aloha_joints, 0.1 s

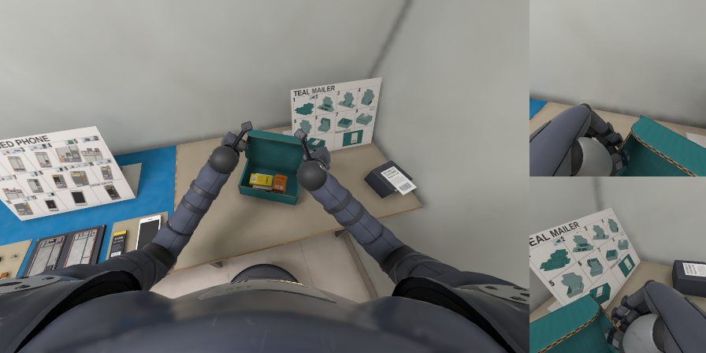R joints 19 22 -42 120 -20 -95 115, 534 -141 1006, 59 29 -75, 46 -89 2, 0, tips 19 40 123, 22 56 125, 4 49 124, -12 54 120, -27 50 110. L joints 17 12 -31 113 -12 -75 89, 576 80 1009, 45 -48 -75, -75 -66 -4, 0, tips 18 -42 123, 19 -58 127, 4 -52 124, -12 -52 120, -28 -49 109. Torso joints 810. Base. Head 1 57. Camera 119 2 1508, 54 1 -84, 2 -100 0
[0.295, 0.202, -0.542, 1.964, -0.201, -1.317, 1.554, 0.00, 0.018, -0.042, 0.123, 0.019, -0.058, 0.127, 0.004, -0.052, 0.124, -0.012, -0.052, 0.120, -0.028, -0.049, 0.109, 0.326, 0.380, -0.737, 2.090, -0.349, -1.653, 2.013, 0.00, 0.019, 0.040, 0.123, 0.022, 0.056, 0.125, 0.004, 0.049, 0.124, -0.012, 0.054, 0.120, -0.027, 0.050, 0.110, 0.810, 0.000, 0.000, 0.000, 0.019, 1.000]

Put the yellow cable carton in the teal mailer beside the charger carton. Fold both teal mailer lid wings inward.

[0.211, 0.221, -0.584, 1.987, -0.294, -1.215, 1.642, 0.00, 0.015, -0.062, 0.114, 0.020, -0.034, 0.117, 0.005, -0.049, 0.122, -0.012, -0.053, 0.121, -0.028, -0.049, 0.109, 0.271, 0.372, -0.807, 2.082, -0.480, -1.601, 2.094, 0.00, 0.019, 0.064, 0.112, 0.020, 0.040, 0.119, 0.005, 0.045, 0.122, -0.012, 0.054, 0.119, -0.027, 0.050, 0.110, 0.810, 0.000, 0.000, 0.000, 0.016, 0.998]
